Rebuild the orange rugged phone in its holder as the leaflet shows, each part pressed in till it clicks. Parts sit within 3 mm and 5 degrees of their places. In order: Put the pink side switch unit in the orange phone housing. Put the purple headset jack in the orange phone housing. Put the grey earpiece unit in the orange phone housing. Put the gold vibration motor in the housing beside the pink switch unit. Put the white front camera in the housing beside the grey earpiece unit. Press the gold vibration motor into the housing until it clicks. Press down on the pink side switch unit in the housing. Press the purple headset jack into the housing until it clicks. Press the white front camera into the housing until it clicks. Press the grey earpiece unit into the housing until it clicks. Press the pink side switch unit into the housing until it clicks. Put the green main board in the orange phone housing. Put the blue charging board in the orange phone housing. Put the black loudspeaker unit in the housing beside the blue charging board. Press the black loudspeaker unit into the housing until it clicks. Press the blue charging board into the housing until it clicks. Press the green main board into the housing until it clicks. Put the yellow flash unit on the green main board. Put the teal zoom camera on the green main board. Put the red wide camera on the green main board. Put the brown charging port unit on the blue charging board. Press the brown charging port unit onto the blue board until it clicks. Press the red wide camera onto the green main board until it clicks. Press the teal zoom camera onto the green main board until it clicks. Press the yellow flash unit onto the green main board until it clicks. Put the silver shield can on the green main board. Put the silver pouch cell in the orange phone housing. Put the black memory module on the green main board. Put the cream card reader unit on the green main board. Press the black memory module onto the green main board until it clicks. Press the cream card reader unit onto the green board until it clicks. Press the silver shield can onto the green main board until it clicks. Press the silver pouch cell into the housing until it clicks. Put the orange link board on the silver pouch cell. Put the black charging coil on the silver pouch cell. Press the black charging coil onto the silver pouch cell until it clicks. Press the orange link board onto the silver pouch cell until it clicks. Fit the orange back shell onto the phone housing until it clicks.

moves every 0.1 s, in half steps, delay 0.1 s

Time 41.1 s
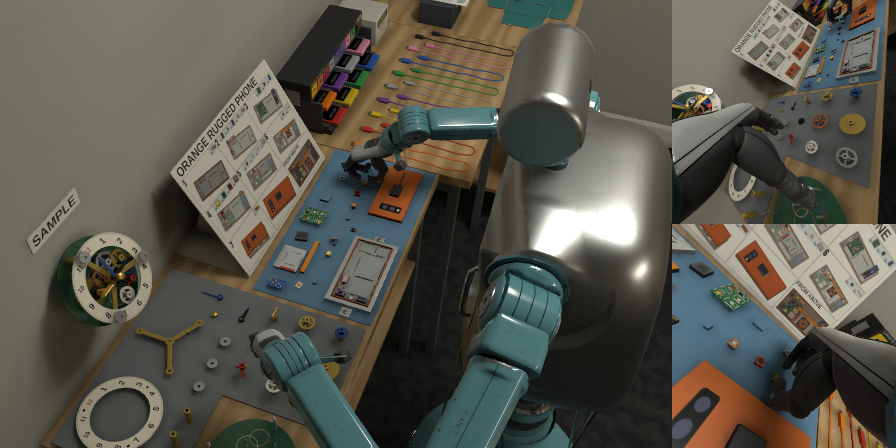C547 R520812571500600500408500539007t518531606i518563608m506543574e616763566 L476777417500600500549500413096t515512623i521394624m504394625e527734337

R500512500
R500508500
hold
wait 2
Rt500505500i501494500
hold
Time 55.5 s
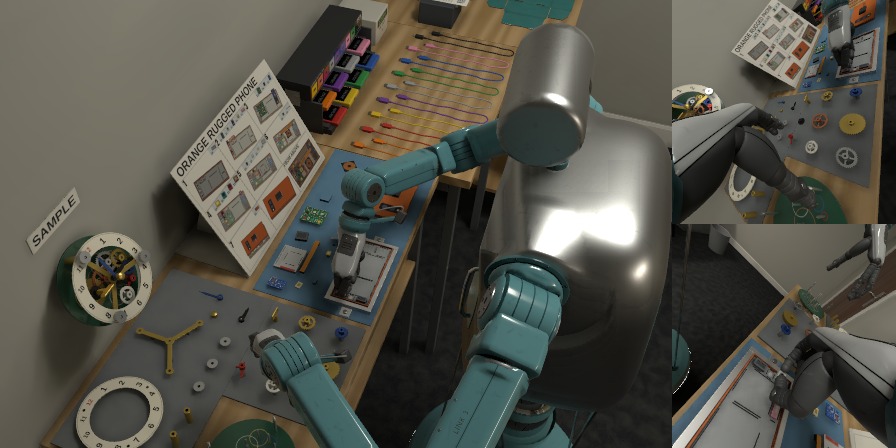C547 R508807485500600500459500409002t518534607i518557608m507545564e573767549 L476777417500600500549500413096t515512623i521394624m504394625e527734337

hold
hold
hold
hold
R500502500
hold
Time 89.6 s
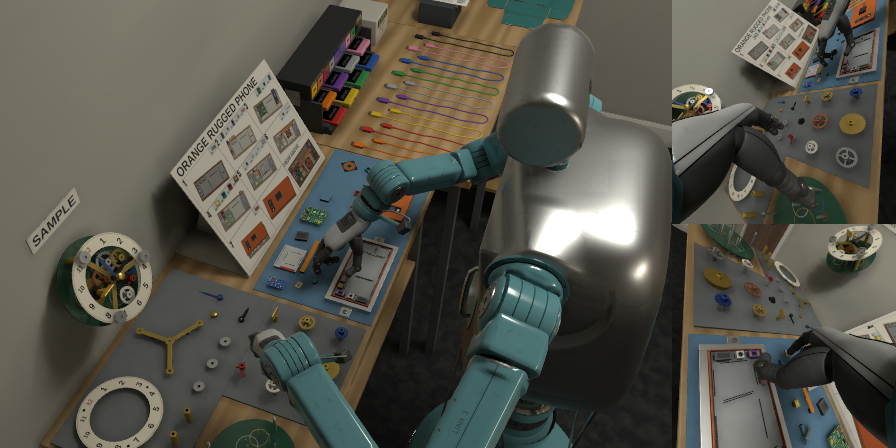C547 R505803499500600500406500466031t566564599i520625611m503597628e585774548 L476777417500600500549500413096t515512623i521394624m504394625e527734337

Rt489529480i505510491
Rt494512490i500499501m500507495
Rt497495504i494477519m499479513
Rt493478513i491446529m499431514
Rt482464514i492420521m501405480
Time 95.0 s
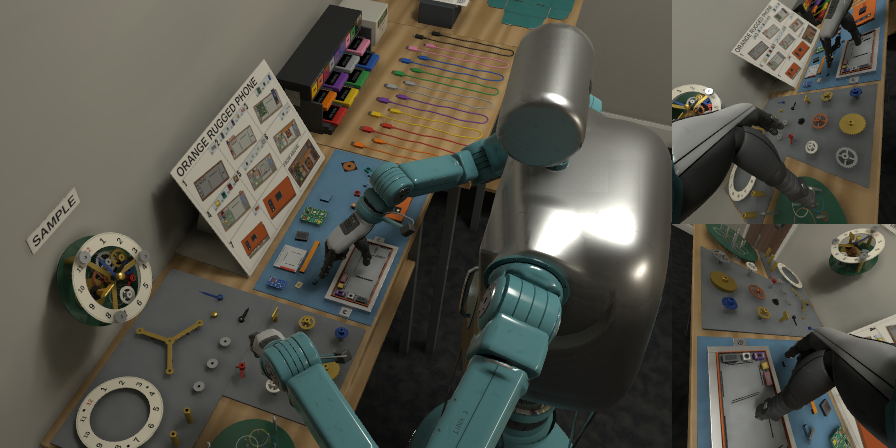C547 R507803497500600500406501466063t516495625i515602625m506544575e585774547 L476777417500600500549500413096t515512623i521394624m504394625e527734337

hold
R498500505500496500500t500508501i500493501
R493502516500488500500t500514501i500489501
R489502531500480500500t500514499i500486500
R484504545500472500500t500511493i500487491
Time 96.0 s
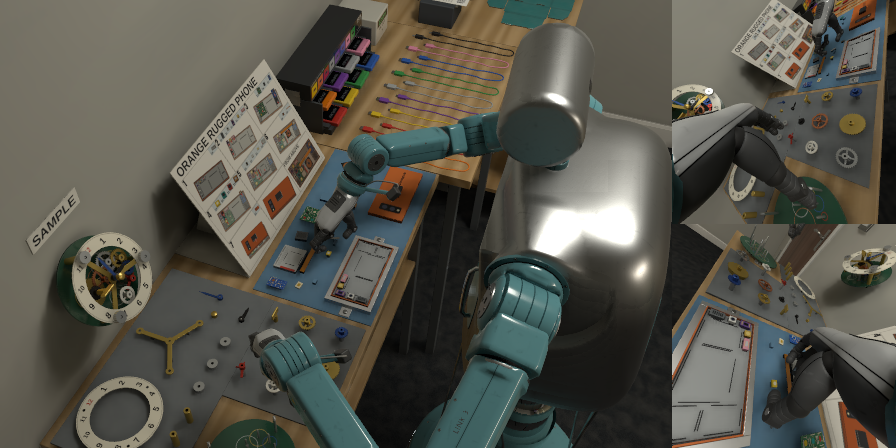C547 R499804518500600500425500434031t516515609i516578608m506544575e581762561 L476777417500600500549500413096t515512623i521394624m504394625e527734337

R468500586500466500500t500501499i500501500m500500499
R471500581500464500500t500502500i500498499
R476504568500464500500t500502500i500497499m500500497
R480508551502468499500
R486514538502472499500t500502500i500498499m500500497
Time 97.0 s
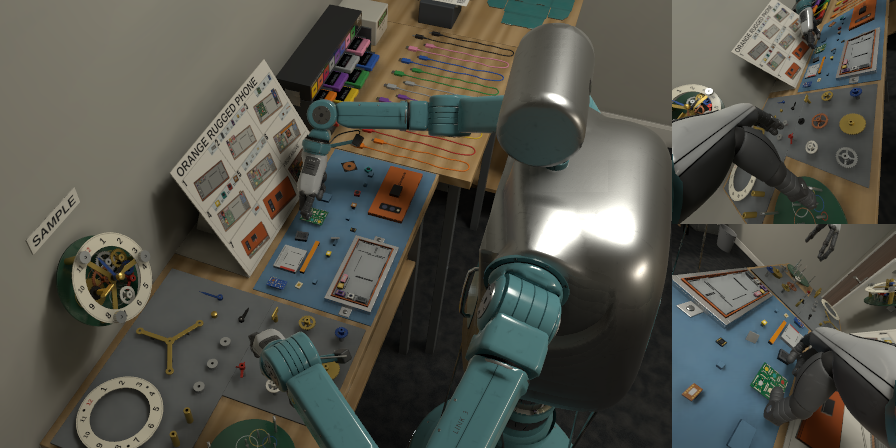C547 R490807544500600500463500407027t516518607i516577608m506544574e564752559 L476777417500600500549500413096t515512623i521394624m504394625e527734337

hold
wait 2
R501510502t500497501i500502501
R502522504500502500500
R501528502t500498500i500502500
R500526500
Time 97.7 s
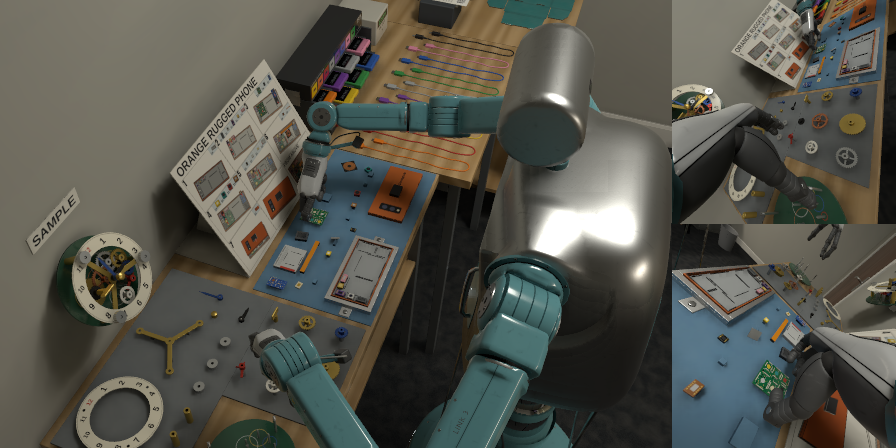C547 R490809545500600500462500407030t516516608i516578609m506544574e564752558 L476777417500600500549500413096t515512623i521394624m504394625e527734337

R500522500
R500516500
R498510501
R498506501
hold
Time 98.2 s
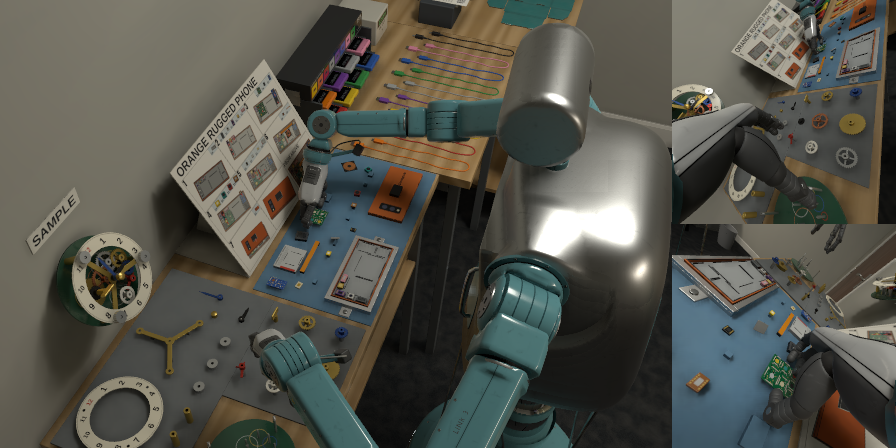C547 R490814545500600500462500408031t516515607i516579608m506544574e564753556 L476777417500600500549500413096t515512623i521394624m504394625e527734337

hold
hold
Rt501505499i501495500
hold
hold
Rt500504500i500495500
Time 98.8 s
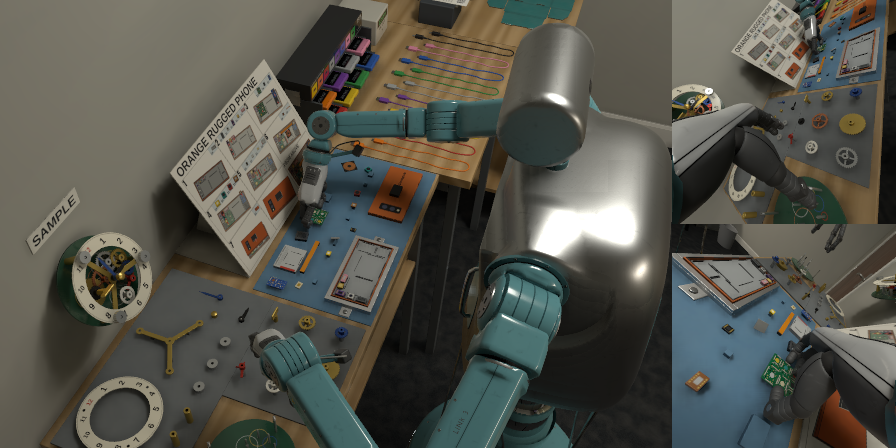C547 R490814545500600500462500408025t516519607i517575608m506544574e563753556 L476777417500600500549500413096t515512623i521394624m504394625e527734337

Rt500501500i500498499
Rt500503499i500496498m500500497
R500502500
Rt500504499m500500497
Rm500500497
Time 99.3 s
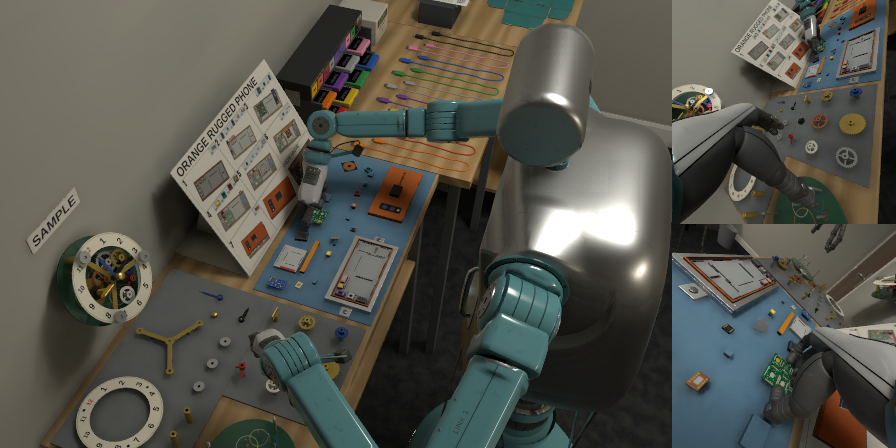C547 R490815545500600500462500408025t516519607i516574607m506544571e563753556 L476777417500600500549500413096t515512623i521394624m504394625e527734337

Rm500500497
Rm500500497
R500496500
R500490500m500500497
R503482492
R509476481
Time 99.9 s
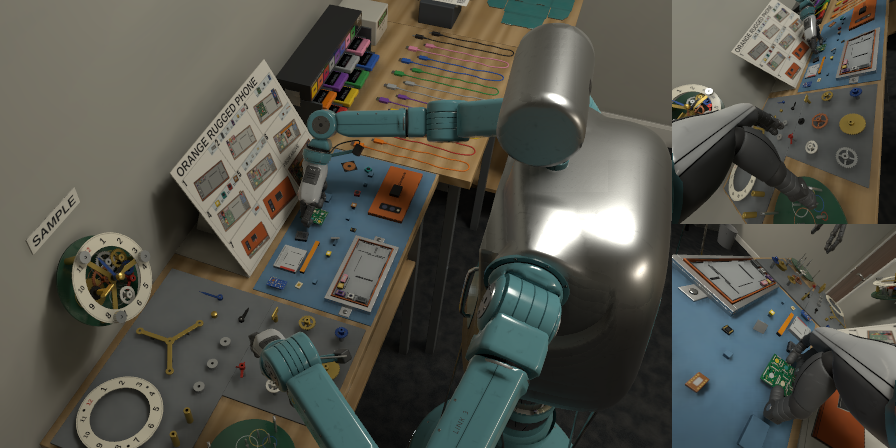C547 R490813545500600500462500408025t516519607i516574607m506544566e564753557 L475777417500600500549500413096t515512623i521394624m504394625e527734337

R518474465
R525476446
R532482426
R541492410499500498500
R544500402
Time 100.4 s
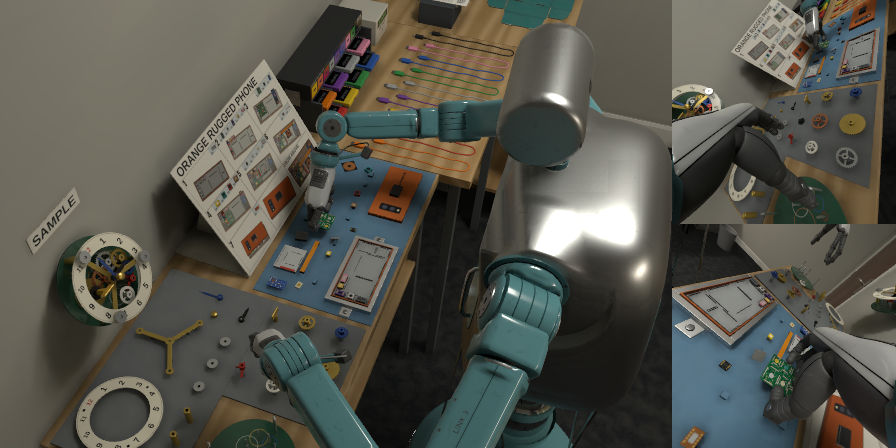C547 R496807530500600500462500408025t516519607i516574607m506544565e573758560 L476777417500600500549500413096t515512623i521394624m504394625e527734337

R546500401
R545500399
R545500399e514520488
R542500407
R535500423
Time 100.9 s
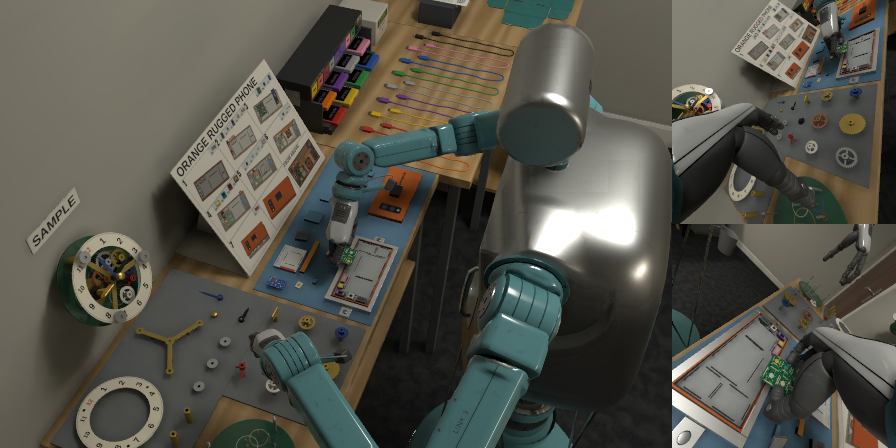C547 R507807506501600500462501408025t516519607i516574607m506544565e578764557 L476777417500600500549500413096t515512623i521394624m504394625e527734337

R528502441
R519502457
R512504471
R507504484
R503504492
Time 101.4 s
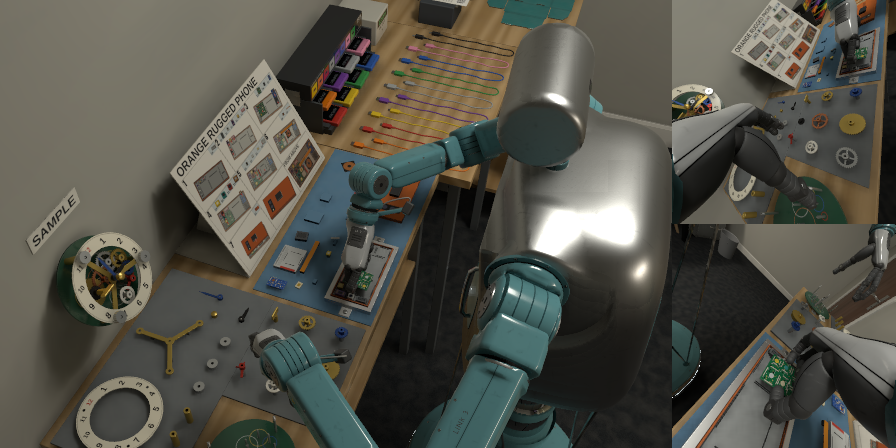C547 R514808491501600500462500408025t516519607i516574607m506544565e579768553 L476777417500600500549500413096t515512623i521394624m504394625e527734337

hold
hold
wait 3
R502506499
R502512499501500502500
R502514499
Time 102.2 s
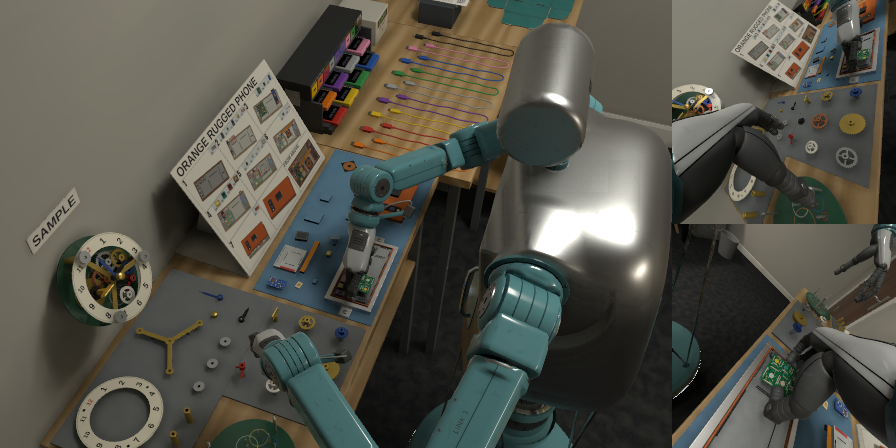C547 R514809490501600500462500408025t516519607i516574607m506544565e580768553 L476777417500600500549500413096t515512623i521394624m504394625e527734337

R502512499
R500508500
R500504500
R500502500
hold
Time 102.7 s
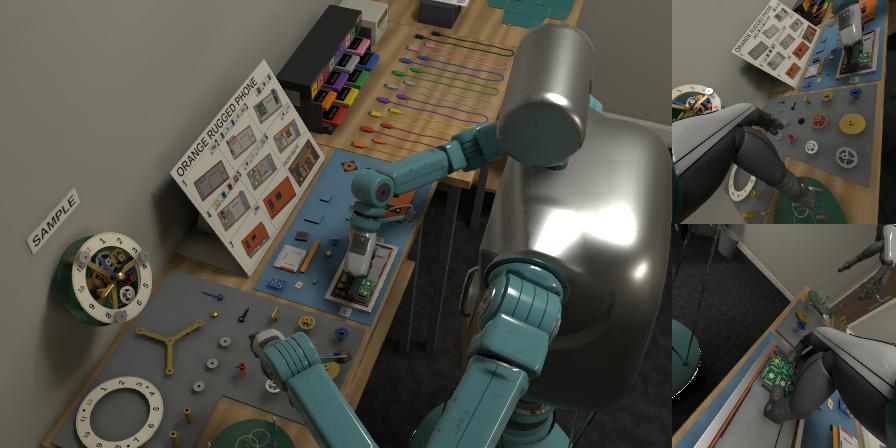C547 R514812490500600500462500408025t516519607i516574607m506544565e580769552 L476777417500600500549500413096t515512623i521394624m504394625e527734337

hold
hold
Rt500502499i500498500
Rt500499500i500499500
Rt499499500i500501500
Rt499498501i500502500
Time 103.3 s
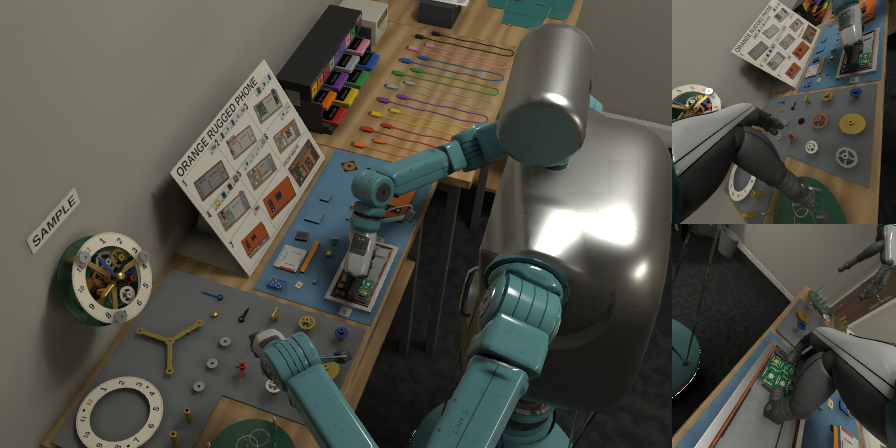C547 R514812490500600500462500408026t516518607i516574607m506544565e580769552 L476777417500600500549500413096t515512623i521394624m504394625e527734337

Rt500498501i500503500
Rt500497501i499504501m500500501
hold
Rt500499500i499503501m500500501
Ri499503501
R500502500
hold
Ri499503500
hold
R500498500t501505498i501496500m500500508
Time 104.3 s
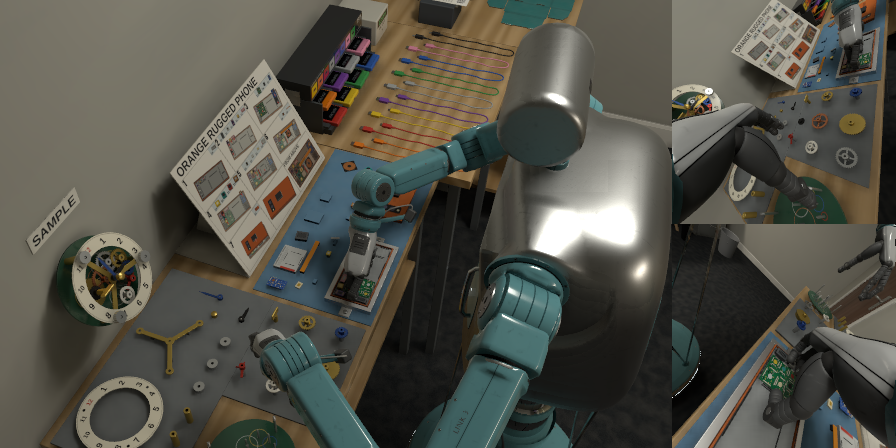C547 R514811490500600500462500408031t516515608i516578608m506544566e580769552 L476777417500600500549500413096t515512623i521394624m504394625e527734337

R500492500t501510498
R492482501t501509499i501495500
R481476501t500503500i500495500
R462478503i500495500
R442488506i500496500
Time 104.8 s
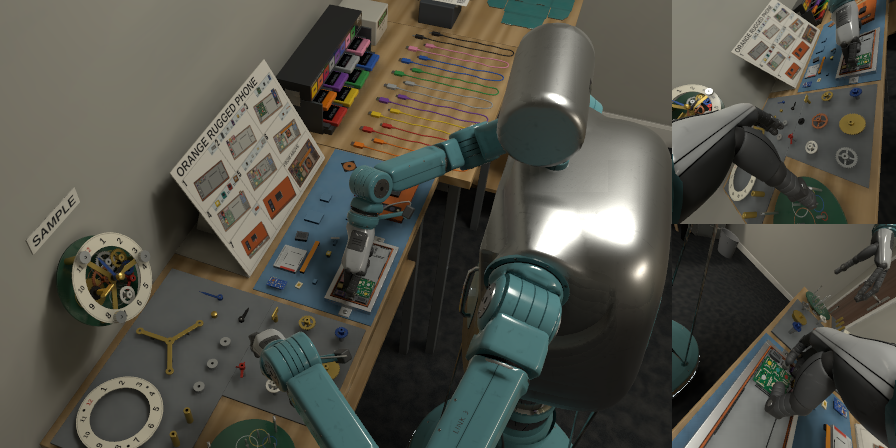C547 R512808490500600500462500408019t517524606i517572608m506544574e576767552 L476777417500600500549500413096t515512623i521394624m504394625e527734337

R423494508t501500500
R409498509t500500499
R400500509t500503499i501496499m500500498
R398500509t499500500i500499500m500500501
R405500511t500502500i500498499m500500499
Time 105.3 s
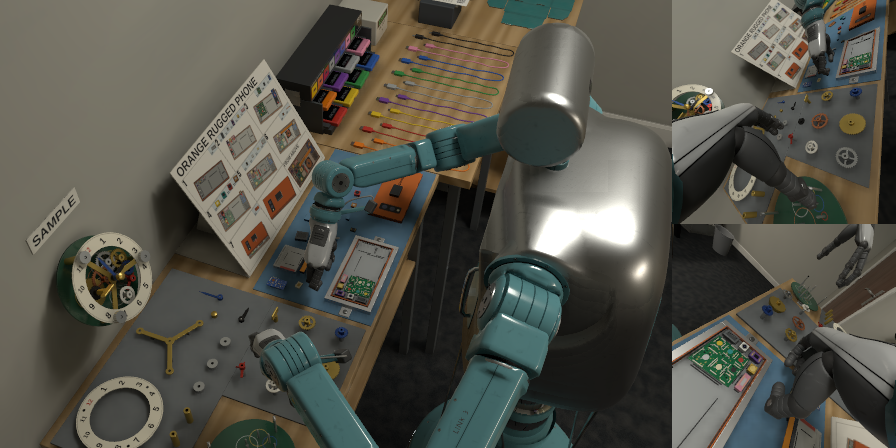C547 R492807492500600500462500408017t517524606i517568608m506544574e562762544 L476777417500600500549500413096t515512623i521394624m504394625e527734337

R418500510t500501500i499502500m500500501
R438500506i500501500
R457500505
R472500505
R484500502
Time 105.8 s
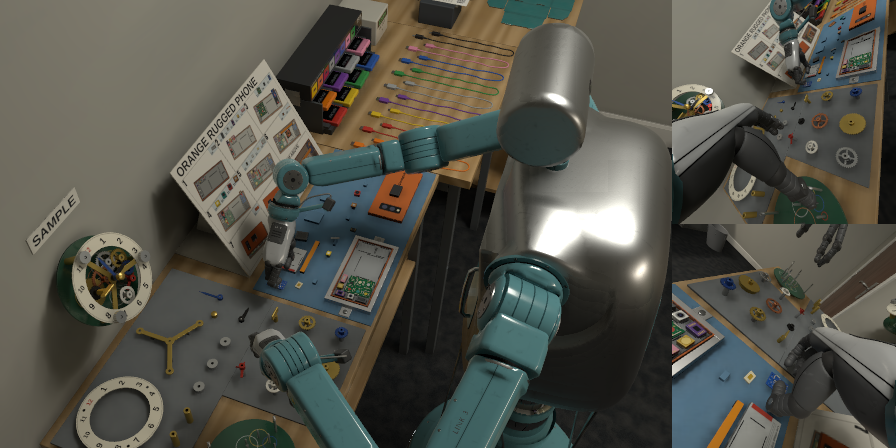C547 R472806494500600500462500407015t517526606i517568607m506544574e547751532 L475777417500600500549500413096t515512623i521394624m504394625e527734337

R492500501
R496502502
hold
hold
hold
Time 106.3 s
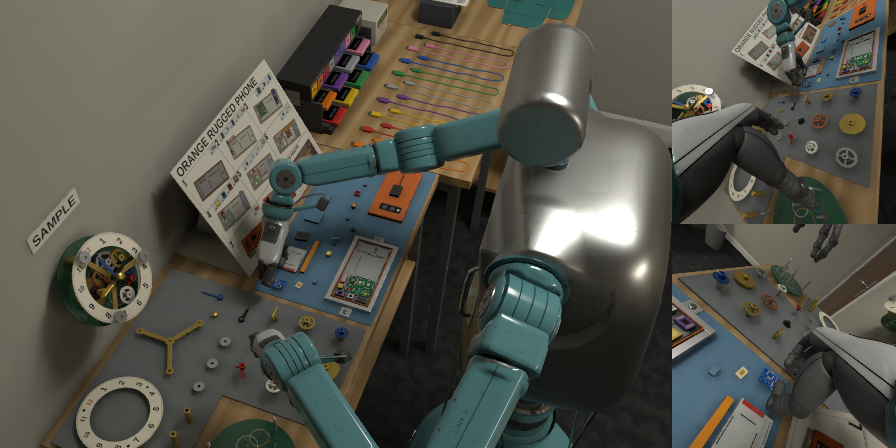C547 R469807495500600500462500408015t517526606i517568607m506544574e545749529 L476777417500600500549500413096t515512623i521394624m504394625e527734337

hold
R499510498
R497522497
R498528496
R500526500
R500522500
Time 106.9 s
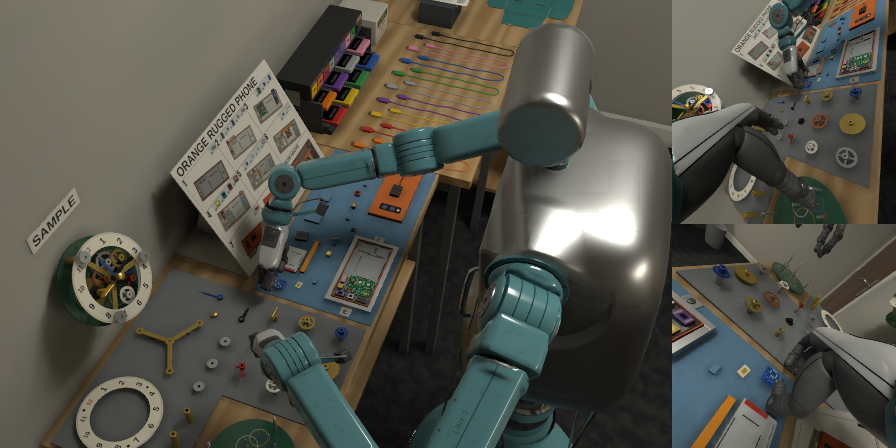C547 R469810494500600500462500408015t517526606i517568607m506544574e544749527 L475777416500600500549500413096t515512623i521394624m504394625e527734337

R500518500e493490494
R500512500e493490499
R499506503500500500500e496494500
hold
hold
